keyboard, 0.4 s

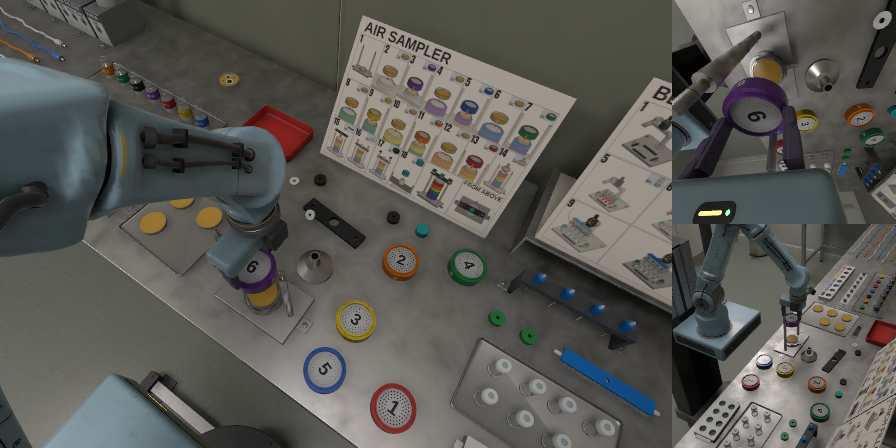R -93 505 260, 1 100 0, 55 0 84, 62. Base. Camera 664, 3 86 52, 100 -4 0

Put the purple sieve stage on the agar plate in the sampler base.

> f60 w1 x6
